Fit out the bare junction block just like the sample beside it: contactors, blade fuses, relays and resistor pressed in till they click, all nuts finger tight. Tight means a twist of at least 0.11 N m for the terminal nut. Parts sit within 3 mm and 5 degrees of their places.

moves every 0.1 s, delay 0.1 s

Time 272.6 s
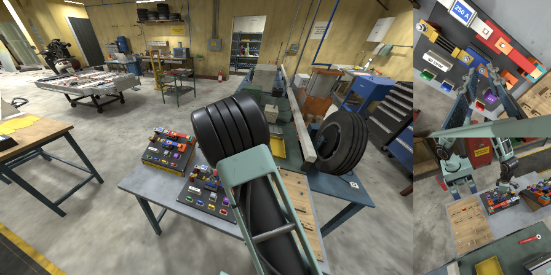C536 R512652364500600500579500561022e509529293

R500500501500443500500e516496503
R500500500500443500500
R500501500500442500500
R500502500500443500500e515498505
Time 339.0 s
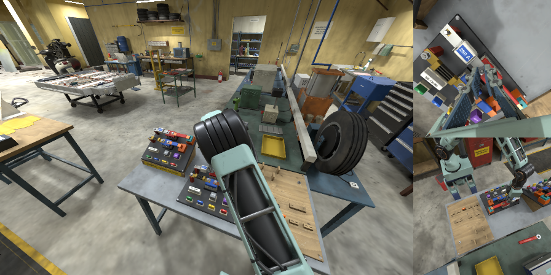C536 R509653383500600500586500551012e505543305

R500500501500557500500e483509497
R500500501500558500500
R500500501500557499500
R500500501500558499500
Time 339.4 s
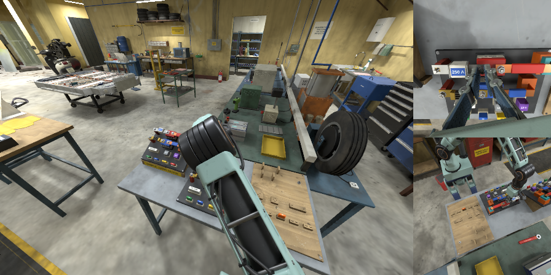C536 R509653383500600500598500478012e500546304

R500500501500557499500e484512497
R501500501500558500500
R501500500500558499500
R501500500500557499500e485513497
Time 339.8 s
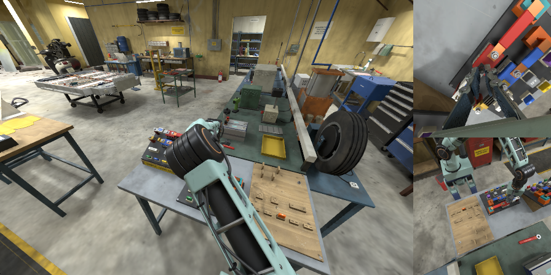C536 R509653383499600499545500411012e494550303

R501500500500558499500
R501500500500558499500
R501500500500557499500
R501500500500558499500e488514498
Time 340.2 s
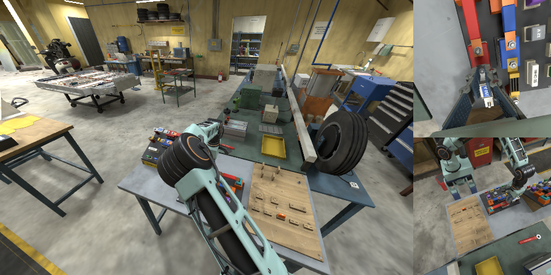C536 R509653383500600500451500413012e488556302

R501500500500558500500
R501500500500545500500
R500500500500521499500
hold
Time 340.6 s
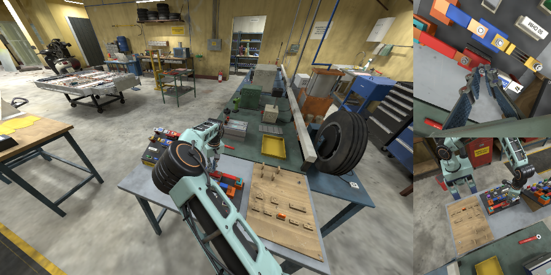C536 R509653383499600500407500464012e485560301

hold
R501500500500500500510
hold
hold
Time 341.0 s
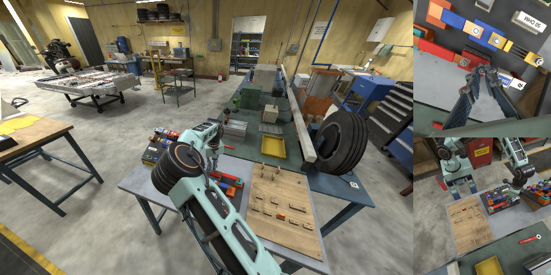C536 R509653383500600500405500468013e485560301

hold
R499500499500496500500
R499498499500476500500e502497501
R500495500500454500500
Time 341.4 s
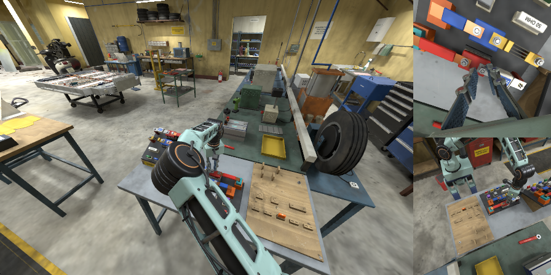C536 R509653383500600500406500466022e485560301

R500497500500444500500
R500498500500442500500e510488501
R500500500500442500500
R500500501500442500500
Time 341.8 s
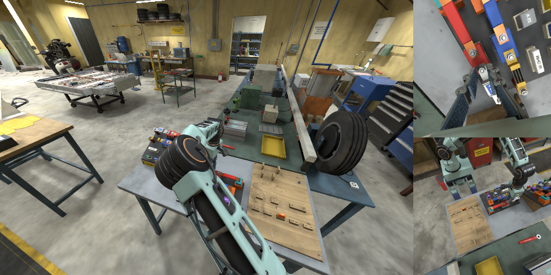C536 R509652383500600500456500410022e488555301

R500500500500443500500e511489502
R500500500500442500500
R500500500500442500500
R501499500500443500500
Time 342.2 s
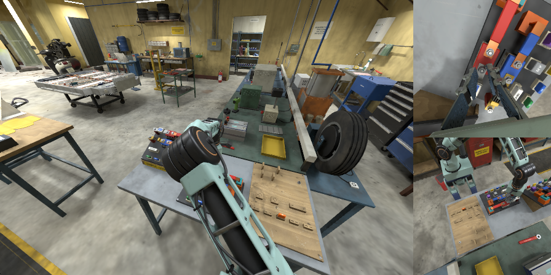C536 R509652383500600500541500409022e494550302

R500499500500442500500e512491502
R499500500500443500500
R500501500500442500500
R500500500500443500500
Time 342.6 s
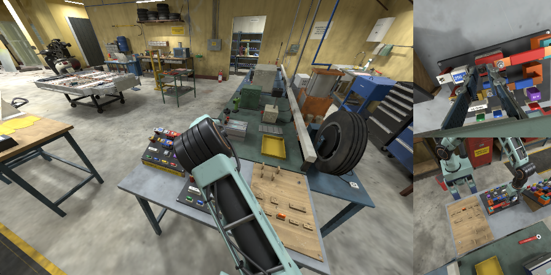C536 R509652383500600500599500483022e502544304

R500499500500442500500e514493503
R500499500500442500500
R500500500500443500500
R500500500500443500500
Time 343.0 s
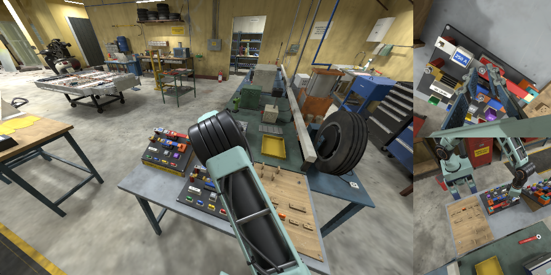C536 R509651383500600500583500556022e507542305

R500500500500442500500e514495503
R500500500500442500500
R500501500500443500500
R501502500500443500500
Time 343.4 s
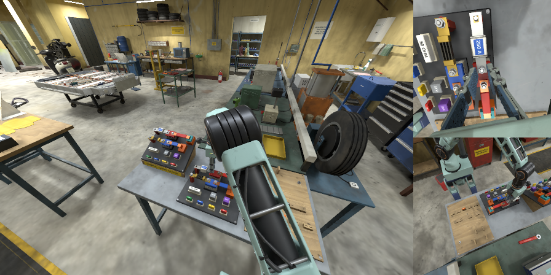C536 R508652383500600500509500600022e513539306

R500503499500443500500e514499504
R500503500500447500500
R499502500500467500500
R500500500500488500478
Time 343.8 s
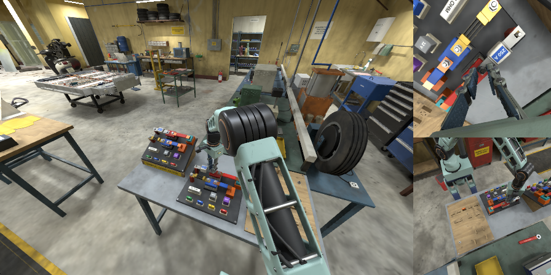C536 R509652383500600501432500574022e520538308

hold
hold
hold
hold
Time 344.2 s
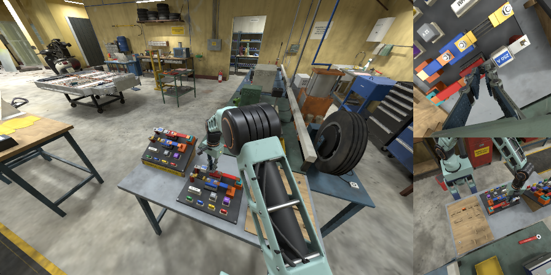C536 R508652383500600501425500566013e521538308

hold
R500500500500504500500
R500500500500524500500
R500501500500546500500
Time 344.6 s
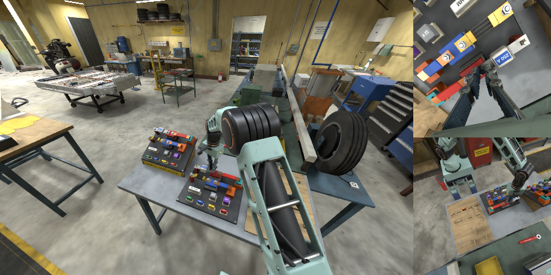C536 R508652383500600501426500568012e521538308

R500501500500556500500e482503497
R501500500500557500500
R500500500500557500500
R500501500500557500500
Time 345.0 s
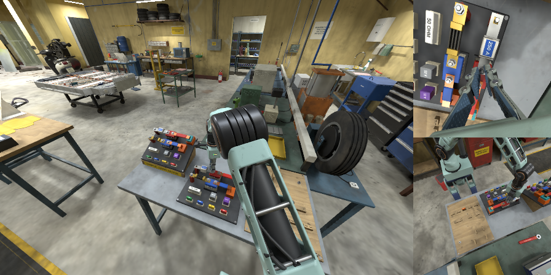C536 R509653383500600500494500600012e515540307

R500501500500558500500e481507497
R500501500499557500500
R500501500499558499500
R500501500500558499500
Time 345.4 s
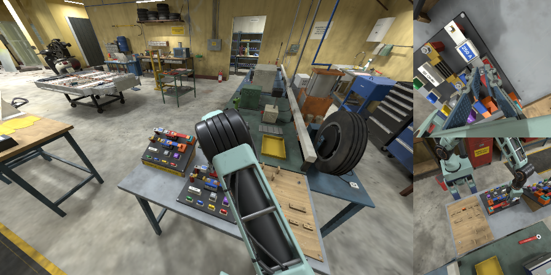C536 R509653383500600500572500569012e508542305

R500501500500558500500e483509496
R500501500500558500500
R500500500500557499500
R500500500500558499500
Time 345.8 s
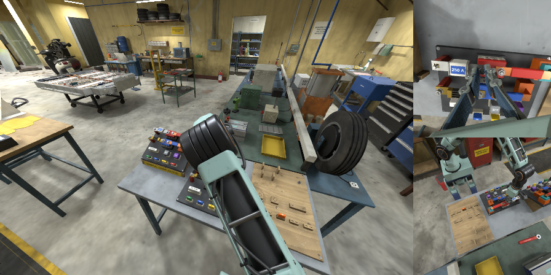C536 R509653383500600500597500477012e499546304

R500500500500557500500e484511498
R500500500500557500500
R500500500500558499500
R500500500500557499500e486513498
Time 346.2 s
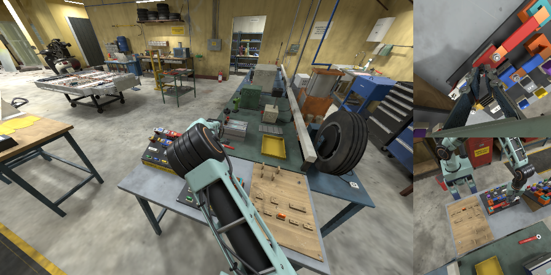C536 R509653383500600500555500416012e495550303

R500500500500557500500
R500500500500557500500
R500500500500558500500e487514499
R500500500500558500500
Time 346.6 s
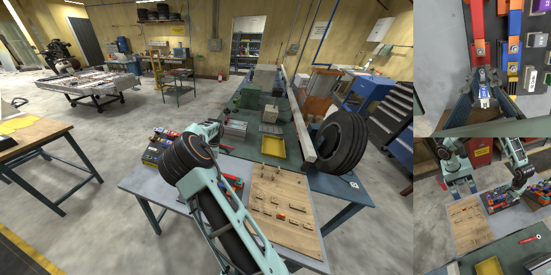C536 R509653383500600500472500404012e489554302

R500500500500557499500
R500500500500553499500e491513499
R500500500500534500500
hold
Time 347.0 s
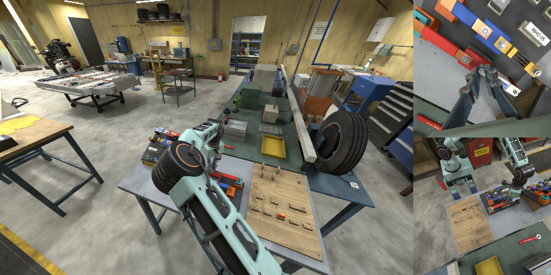C536 R509653383500600500409500458012e485560301

hold
hold
R500500500500500500510
hold
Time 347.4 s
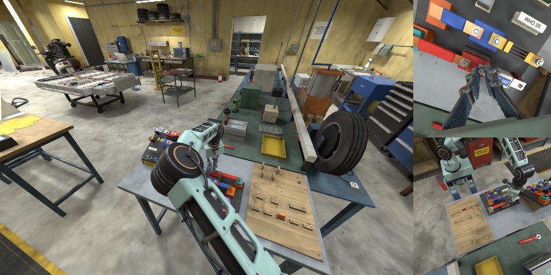C536 R509653383500600500405500468013e484561301

hold
hold
R500499500500487500500
R500497500500464500500
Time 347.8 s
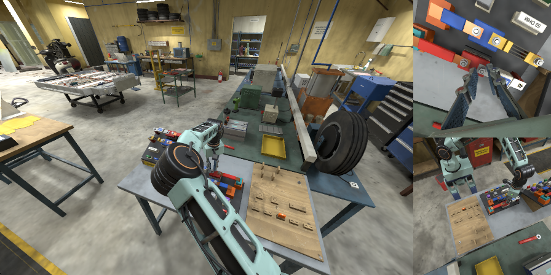C536 R509653383500600500406500466022e484561301

R500496500500448500500e508489501
R500498500500442500500e508489501
R500499500500442500500
R501500500500442500500
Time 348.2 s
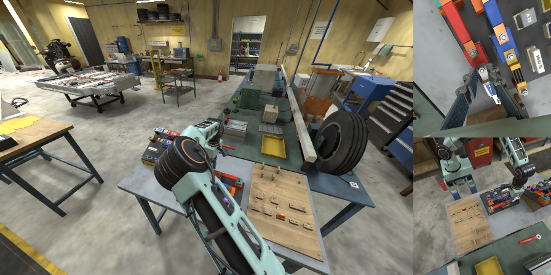C536 R509652383500600500456500410022e487556301

R501500500500442500500e511489502
R500500500500442500500
R499500500500443500500
R500499500500443500500
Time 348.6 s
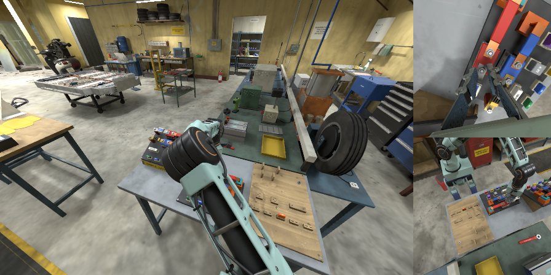C536 R509652383500600500541500409022e493551302

R500499500500443500500e513491502
R500500500500443500500
R500500500500442500500
R501500500500443500500e514492503
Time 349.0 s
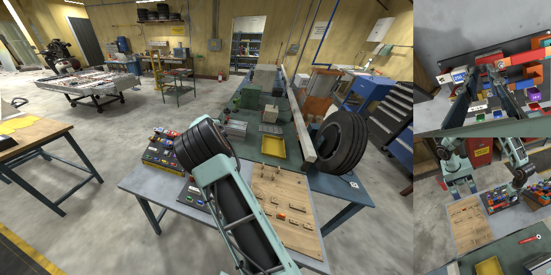C536 R509652383500600500596500473022e499546303

R500500500500443500500
R499500500500443500500
R500499500500442500500e515493503
R500500500500443500500
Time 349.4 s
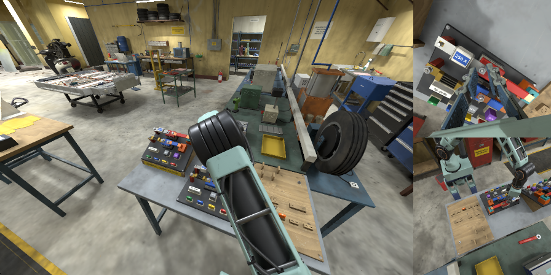C536 R509652383500600500583500556022e506542304

R500500500500443500500
R501500500499443500500
R500501500500442500500e514496504
R500502500500443500500
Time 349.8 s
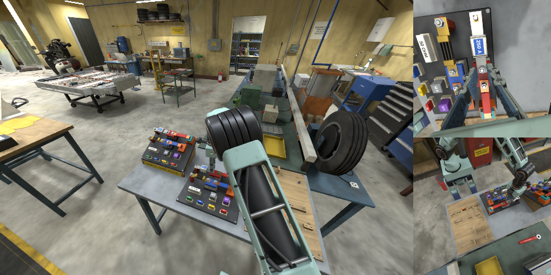C536 R509652383500600500510500599022e513540306

R500502499500442500500
R500503500500443501500
R500502500500456501500e511500503
R500501500500478500500
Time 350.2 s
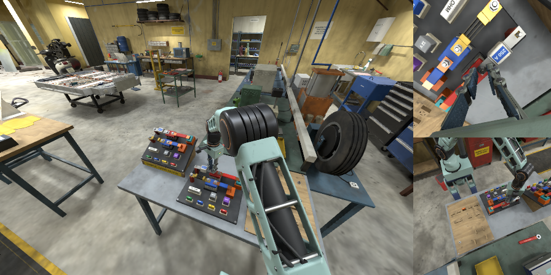C536 R508653383500600500432500573022e520539308

R499500500500494500478
R500500500500500500500
hold
hold
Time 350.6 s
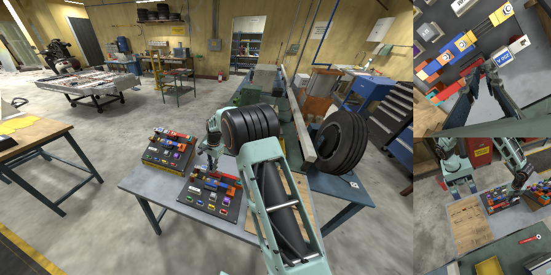C536 R508653383500600500425500566013e520539308

hold
hold
R500500500500513500500
R500500500500536500500
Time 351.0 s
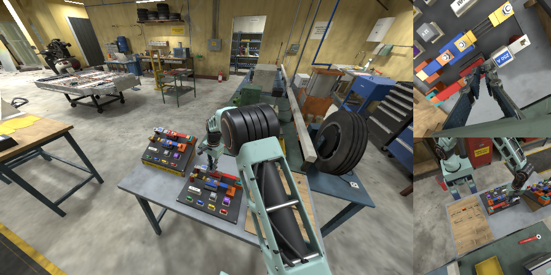C536 R509653383500600500426500567012e520539308

R500500500500552500500
R500500500500557500500
R500500500500558499500e481504497
R500500500500557499500
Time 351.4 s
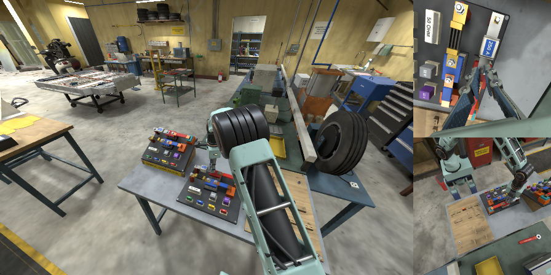C536 R509653383500600500494500600012e516539307

R500500500500557500500
R500500500500557500500e482507497
R500500500500556500500
R500500500500557499500
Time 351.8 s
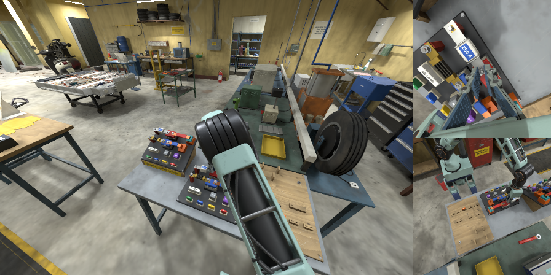C536 R509653383500600500572500570012e508542305

R500500500499557500500e483510498
R500500500500556500500
R500500500500557499500
R500500500500557499500
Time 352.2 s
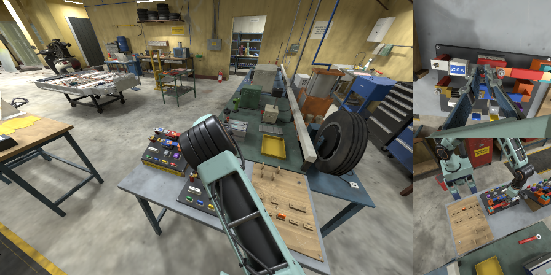C536 R509653383500600500598500480012e500546304

R500500500500558500500e484511498
R500500500500558500500
R500500500500557499500
R501500500500557499500
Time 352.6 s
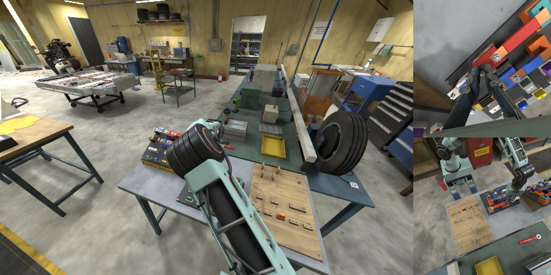C536 R509654383500600500557500418012e495549303

R501500500500557500500e486514498
R501500500500557500500
R500500500500555499500
R500500500500550499500
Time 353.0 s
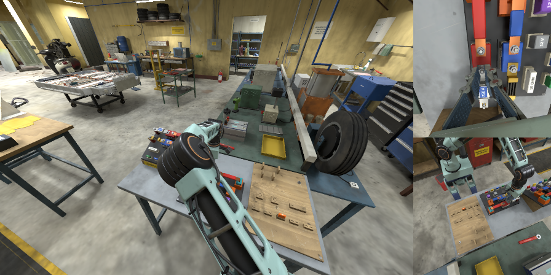C536 R509653383499600500475500403012e490554302

R501500500500547499500e490512499
R501500500500547500500
R500500500500537500500
R500500500500518500500
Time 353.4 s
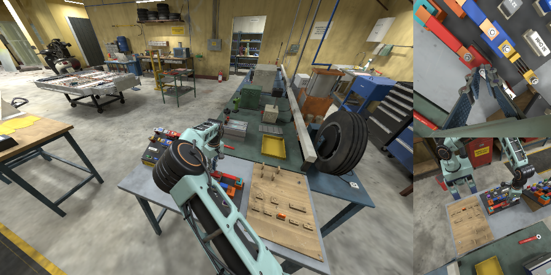C536 R509653383500600500416500445014e485559302

hold
hold
R500500500500500500510
R500500500500500500508
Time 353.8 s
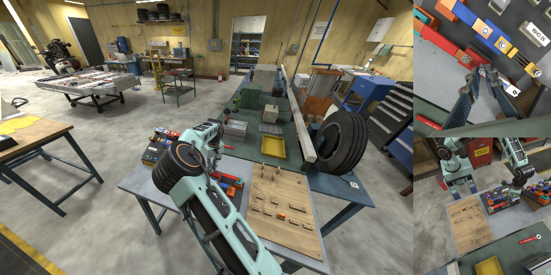C536 R509653383500600500414500449014e485559301

hold
hold
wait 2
R501490500500499500500
R505479500500497500508
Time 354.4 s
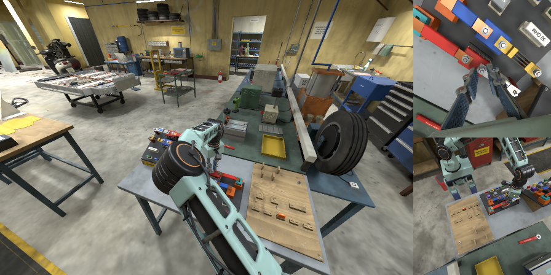C536 R509653383500600500414500449022e485559302

R520477498500490500500e508487499
R538482497500483500500
R549490497500479500500
R551497496500479500500
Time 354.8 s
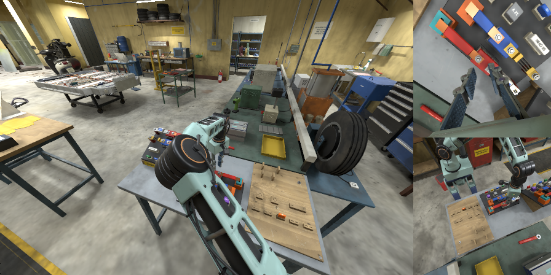C536 R518645382500600500422500437030e489554301

R551500496500479500500
R551500496500479500500e524494512
R552499496500479499500
R551500496500479499500
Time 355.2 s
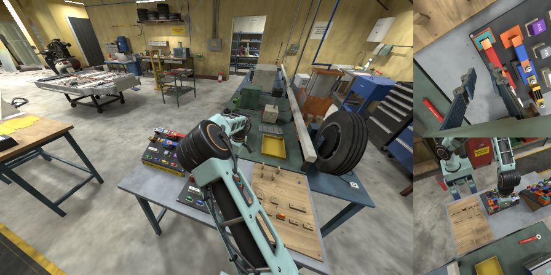C536 R540644381499600500447500415030e500549306

R552500496500479500500
R552500496500479500500
R552500496500479500500
R551500496500479499500e531501511
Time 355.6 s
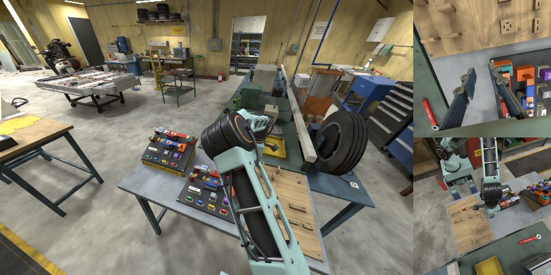C536 R563644379499600500476500403030e514546311

R552500496500479499500e531503511
R552500496500479500500e534503510
R552500496500479500500
R552500496500479500500
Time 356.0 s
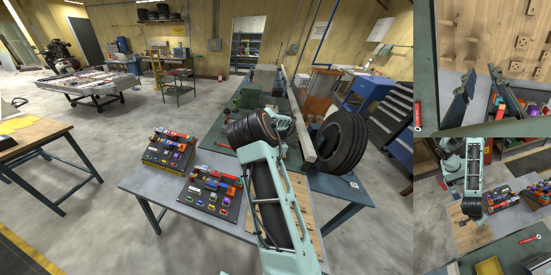C536 R586644377500600499508499400030e529547316

R551500496501478499500
R552500496501479499500
R552501496500479500500
R551505496500479500500e540515504
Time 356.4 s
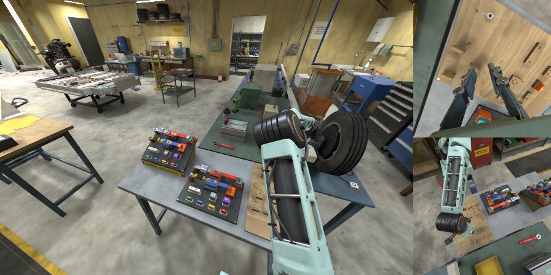C536 R608644375500600500539500408030e546549319

R549513496501479500500e538519504
R544521497501479500500
R533530498501480499500
R521534498501483499500
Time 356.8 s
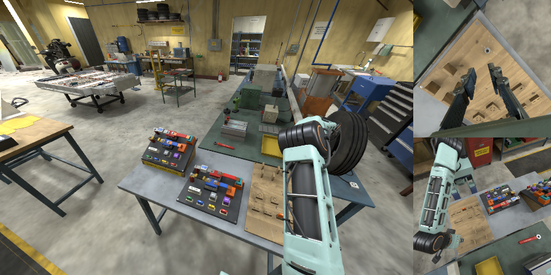C536 R629649374499600499566500425030e564557320

R509528500501488499500
R504519500500492499500
R501509500500496500500
R499503500
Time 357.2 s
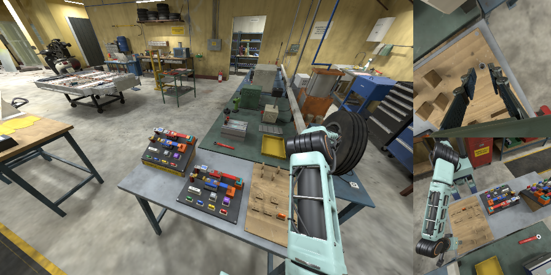C536 R635661373500600500580500440030e570564321

hold
hold
R500506500500499499500
R500513500500498499500
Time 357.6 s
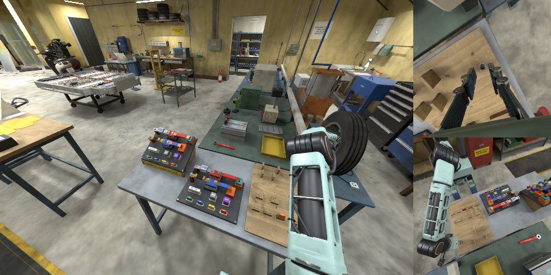C536 R635662373500600500581500441030e570564321

R500514500
R500511500
R500506500
R500503500
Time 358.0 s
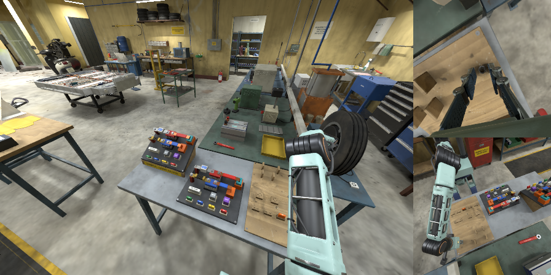C536 R635667373500600500582499442030e570566322

hold
R500501500500500500470
hold
hold
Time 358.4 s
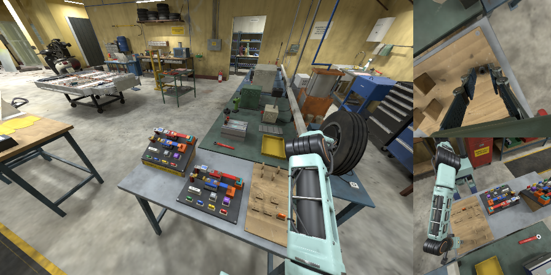C536 R635668373500600500582499442029e571567322

hold
hold
hold
hold
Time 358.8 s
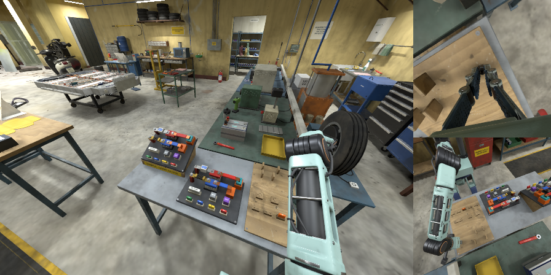C536 R635668373500600500582499442012e571567322

hold
R500488500
R498475500500498500500
R487465501500487500500e487477495
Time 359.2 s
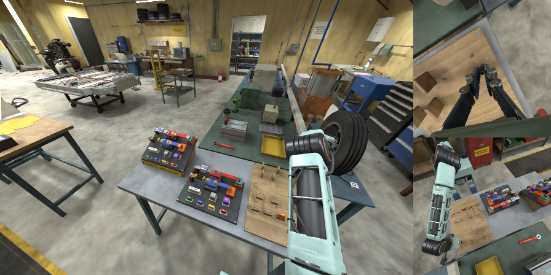C536 R635665373501600500582499443012e570566322

R473465503500476501500e479472494
R459474505500470500500e472472495
R451486506499468500500
R447494507499467500500
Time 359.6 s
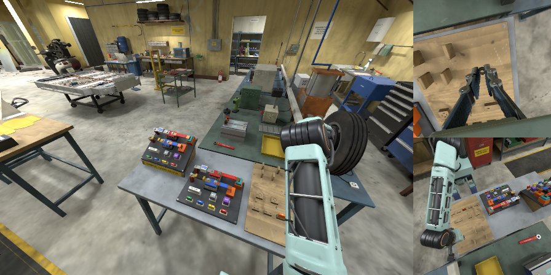C536 R622652375500600501597500476012e562554319

R445497507499467500500
R446498506499467500500
R447497507500467501500
R446497507500467501500e477487492
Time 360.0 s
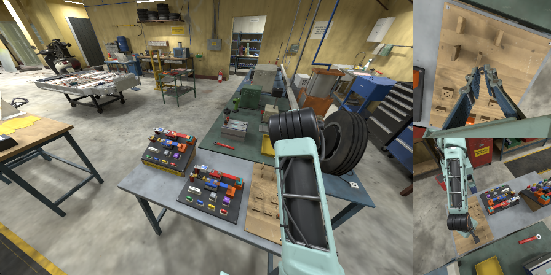C536 R598651378501600500596499526012e549545316

R446497507500468500500
R445498507499468500500
R447497507499468500500
R447498507500467501500
